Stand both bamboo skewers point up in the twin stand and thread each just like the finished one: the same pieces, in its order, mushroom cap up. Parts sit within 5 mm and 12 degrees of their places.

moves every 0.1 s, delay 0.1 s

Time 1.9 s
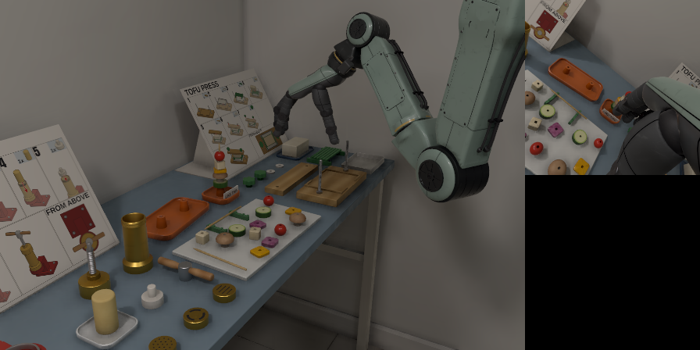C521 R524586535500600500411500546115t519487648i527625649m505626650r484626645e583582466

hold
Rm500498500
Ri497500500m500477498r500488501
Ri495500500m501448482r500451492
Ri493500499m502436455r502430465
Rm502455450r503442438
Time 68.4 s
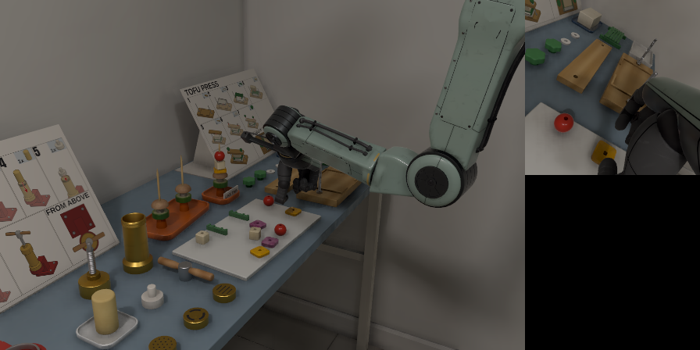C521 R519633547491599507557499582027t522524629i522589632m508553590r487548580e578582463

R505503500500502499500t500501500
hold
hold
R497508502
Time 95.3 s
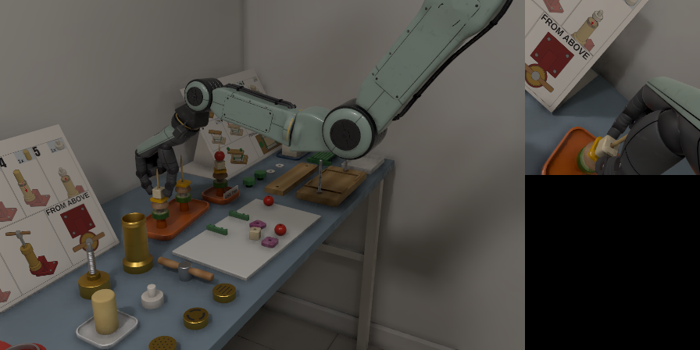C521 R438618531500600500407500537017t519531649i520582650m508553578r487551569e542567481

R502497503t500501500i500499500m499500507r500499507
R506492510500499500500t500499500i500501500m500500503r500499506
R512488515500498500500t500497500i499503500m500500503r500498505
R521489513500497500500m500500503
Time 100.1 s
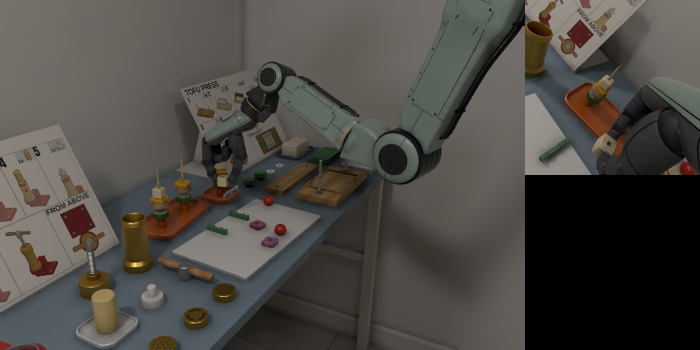C521 R471608541500600500402500520009t520537648i521575650m509554576r486552568e560575482

R468478533500503500500
R469481532501503501500
R471486527501503501500
R475491521501503500500
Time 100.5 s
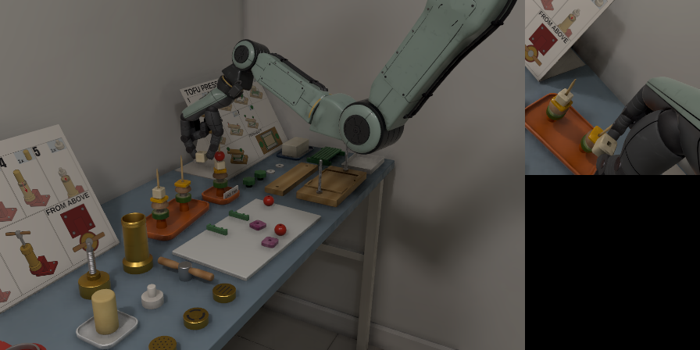C521 R459600554500600499403501524009t520537648i521575650m509554576r486552568e547564495

R478494517501502501500
R482497513501501501500
R490499507
R497500501
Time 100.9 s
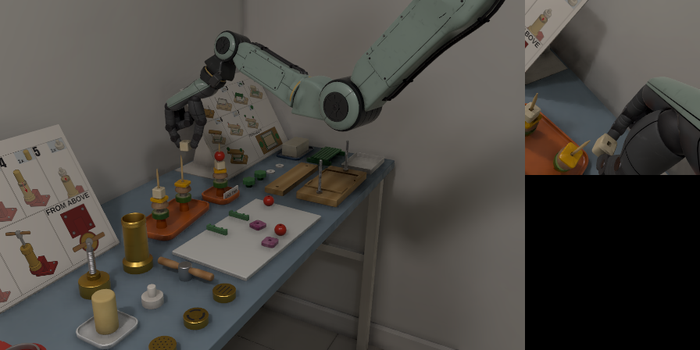C521 R450598561501600499403501526009t520537648i521575650m509554576r486552568e541558500

hold
hold
R500501493
R499502487
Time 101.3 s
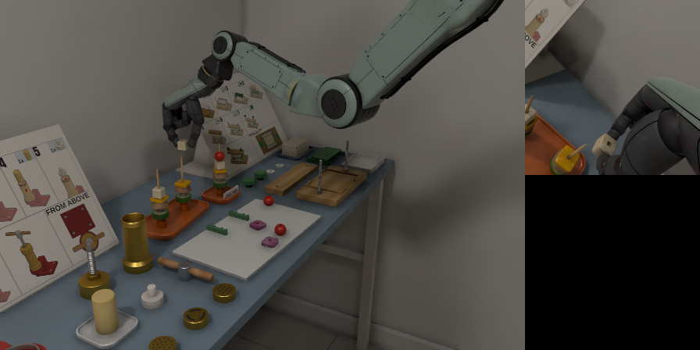C521 R450598560500600500403500526009t520537648i521575650m509554576r486552568e541559499

R499502486
R500501490
R500503495
R498503499
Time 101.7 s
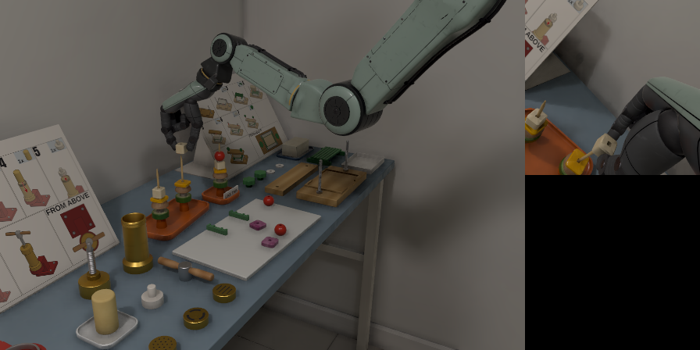C521 R449599555500600500404500526009t520537648i521575650m509554576r486552568e542561496

R498503501
R498503502
R499504501
R499504501
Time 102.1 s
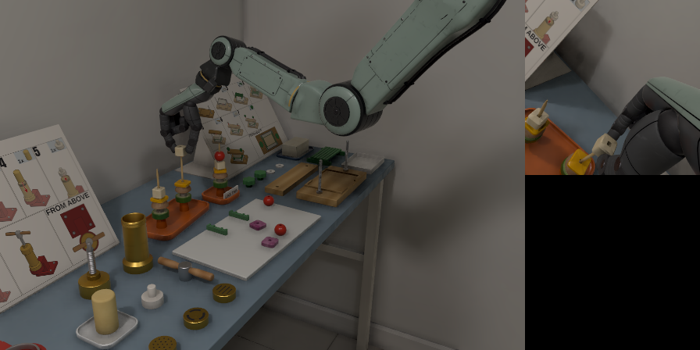C521 R448600556500600500404500526009t520537648i521575650m509554576r486552568e542560497

R500508500
R501512499
R501518499
R500521499
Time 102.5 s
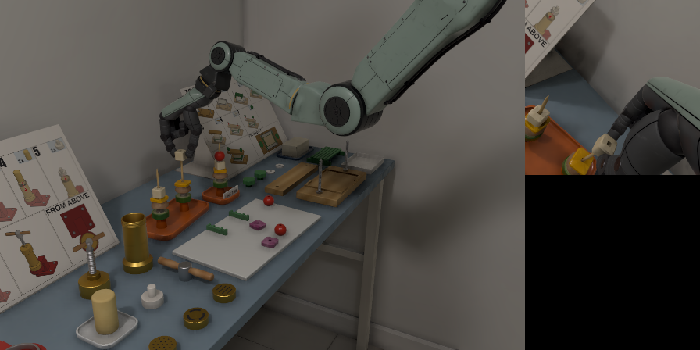C521 R449605556500600500403500526009t520537648i521575650m509554576r486552568e542561496

R500523500
R500523500
R500519500
R500514500
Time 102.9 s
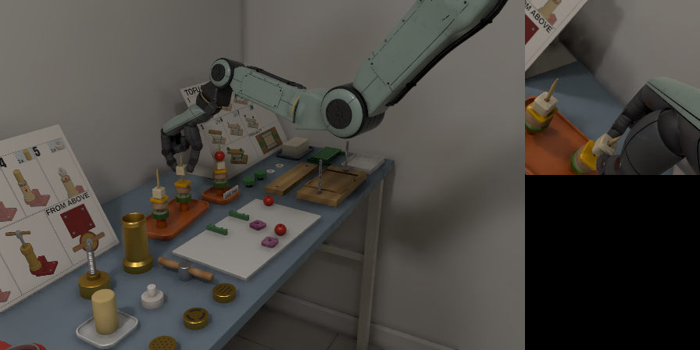C521 R449615556500600500403501526009t520537648i521575650m509554576r486552568e543562495

hold
R500501500
hold
hold
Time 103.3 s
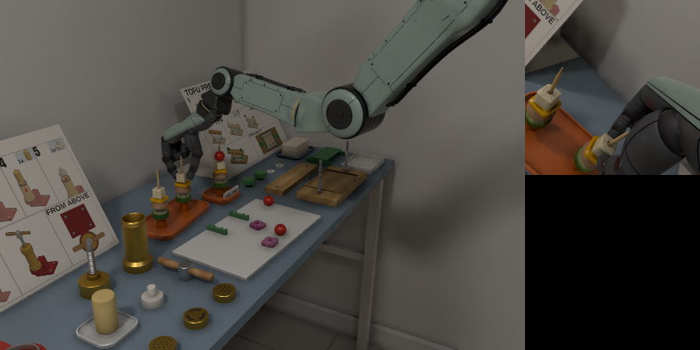C521 R448618556500600500403500526009t520537648i521575650m509554576r486552568e543562495

R500501500t500503499i501496499
R500502500t500501500i500499500
Rt500499500i500501500
hold
Rt500499500i500501500
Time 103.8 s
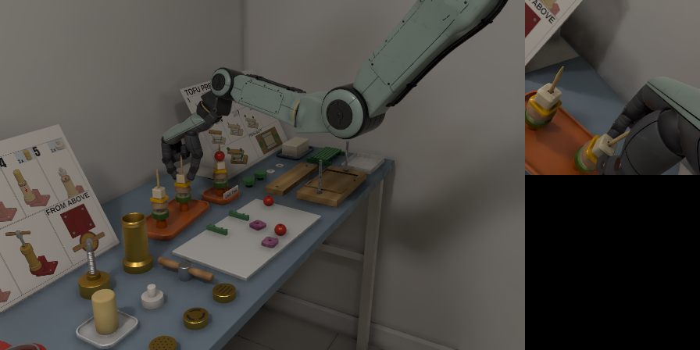C521 R448618556500600500404500526011t519535648i521577650m509554576r486552568e543562495

Rt500499500i499501500
Rt500495500i499505500m500500501r500500501
Rt500492500i499508500m500501504r500498505
Rt500494500m500498508r501497508
R502495503500501500500t500499500i500501500m499500507r501497508
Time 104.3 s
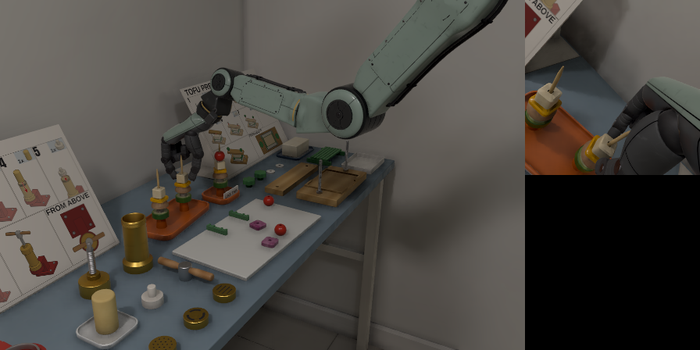C521 R448618556500600500403500526021t519529648i520583650m509554579r486550571e543562495

R505487509500502500500t501498500i500502500m499500505r500499506
R512482511500503500500t500495500i499505500m500500503r500500504
R521482508500504500500t500494501i499506500m500500503
R531486502500505500500i500504500m500500503
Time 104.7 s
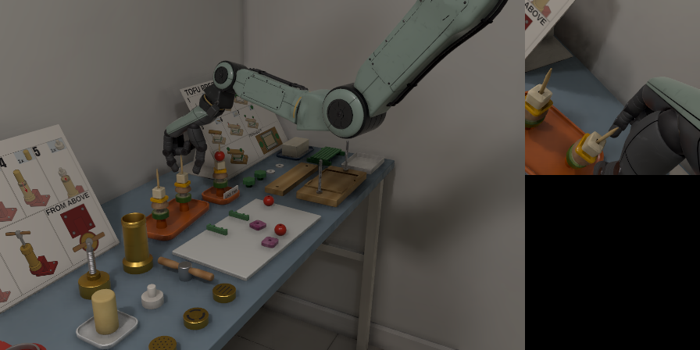C521 R452612559500600500405500530026t519525648i519588650m508553586r486549579e546563495

R539489498500506500500t500498500
R545496497499506500500m500500502
R547504498499507499500m500499501
R546512500500507499500m500499501
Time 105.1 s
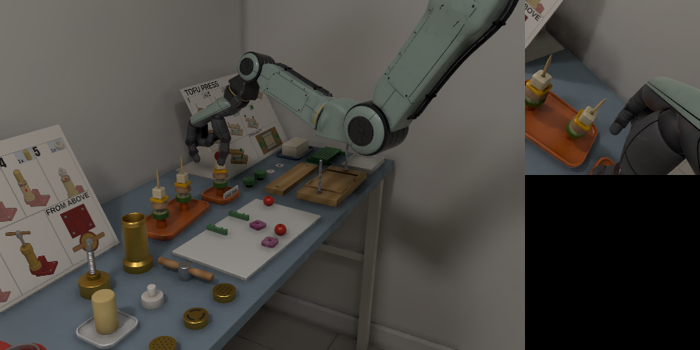C521 R470609559499600500408499538030t519522649i520590650m508553588r487549579e559572488

R544519502500507499500m500499501
R542523504499506499500
R540525505499506499500
R534523506500506499500
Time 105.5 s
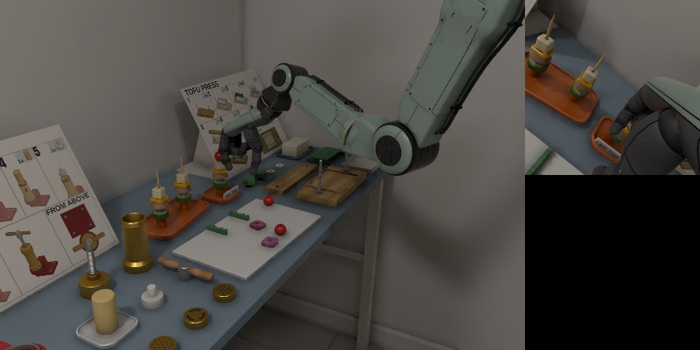C521 R490617560500600500412500548030t519522648i520590650m508552590r487549579e570578481

R527519505500505500500
R522516505500504500500
R519515504500503499500
R513510503500502499500
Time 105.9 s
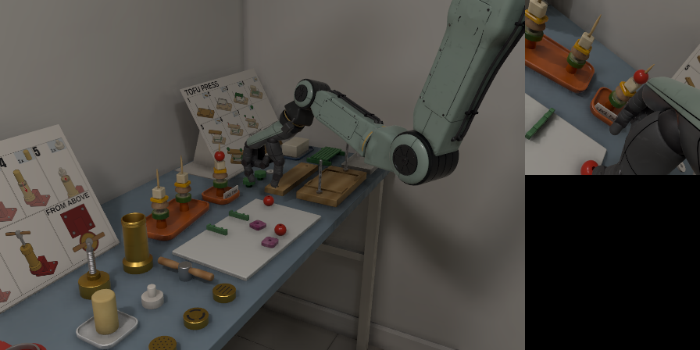C521 R501626562499600499416500554030t519522648i520590650m508552590r487549579e575579477

R505505501
R501501501
hold
hold
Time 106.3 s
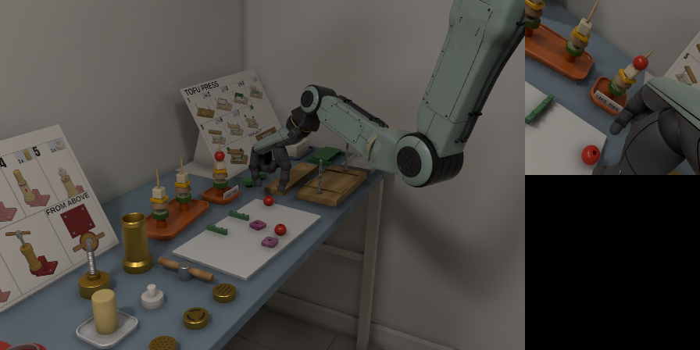C521 R504628563500600499416500555030t519522648i520590650m508552590r487549579e576580477

R498508497t501503500i500496500
R497515495t500505500i500495500
R498517496i500495500
R498515498t500504500i500495500
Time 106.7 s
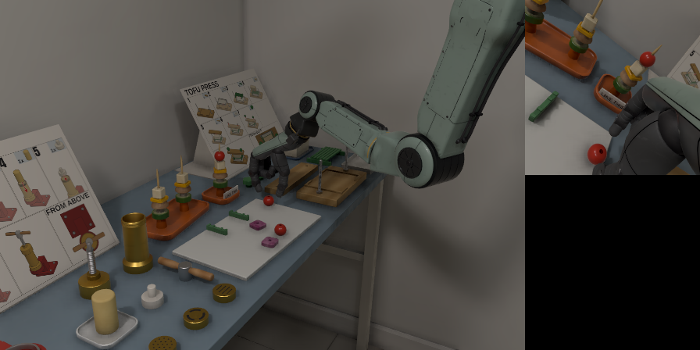C521 R503633562500600499416501555024t519526649i520586650m508552589r487549579e576580476

R499513499t500503500i500494500
R500511499t500503500i500494500
R500506499t500504500i501494500
Rt500504500i501494500
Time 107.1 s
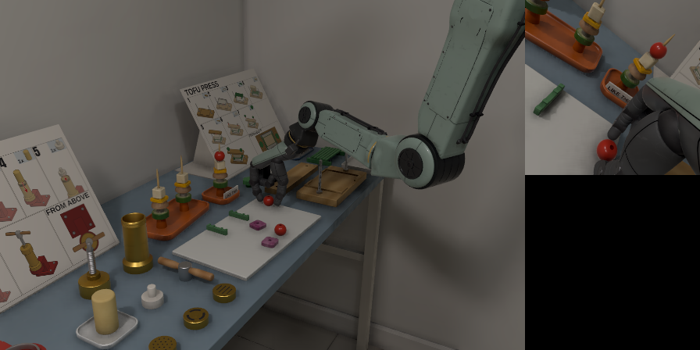C521 R503638561500600499416501555017t520530649i520579650m508552589r487549579e576580476

Rt500504500i501494500
Rt500501500i500497500
Rt500503499i500496499m500500499
Rt501507498i501493497m500500496r500500497
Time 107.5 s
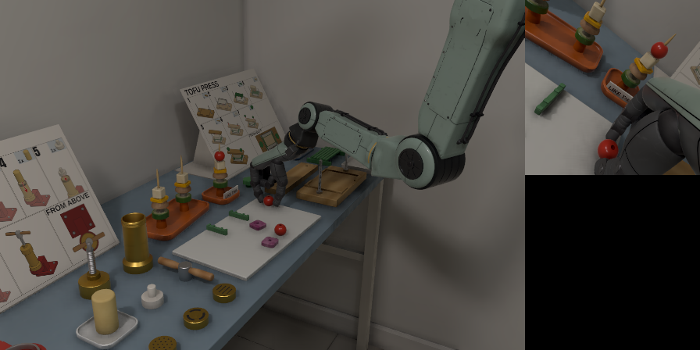C521 R503637561500600499416500555014t520531649i521576651m508552589r487549579e576580476

Rt501508498
Rt501509498i501493498m500500496r500500496
R500499500m500500496r500500497
R500493500m500500496r500500497
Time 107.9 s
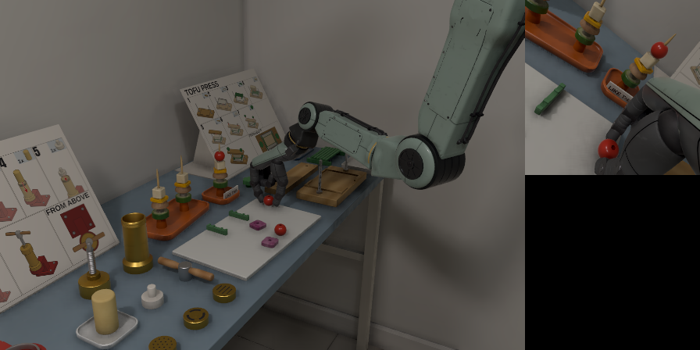C521 R503637561500600500416500555013t520532648i521575650m508552584r487549575e576580476

R499485500m500500496r500500497
R495479499
R489476499t500508499m500500496r500501497
R479472498
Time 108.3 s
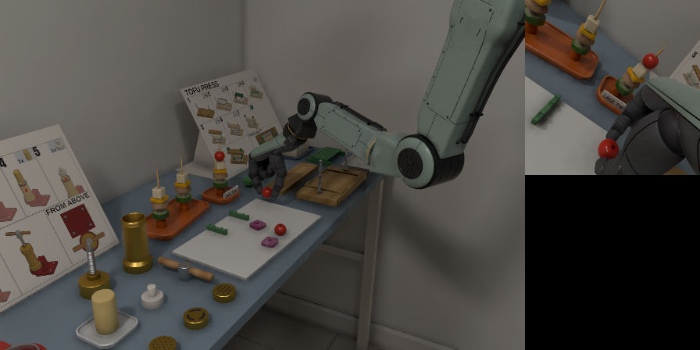C521 R500629561500600500416500555013t520532648i521575650m508552580r487549572e575580476

R469469497m500501497r500501497
R462468496500500500500
R458470496t501508498i501492498m500501498r500501498
R455472498
